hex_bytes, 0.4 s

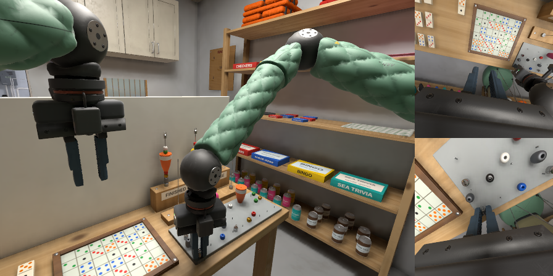R -9 376 386, 0 100 0, 94 0 33, 11. L -189 144 299, 0 100 0, 77 0 63, 24. Camera 401, 1 25 97, 100 -3 0

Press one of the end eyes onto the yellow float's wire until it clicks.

90A87D574800800800FF1800800800800800800C79
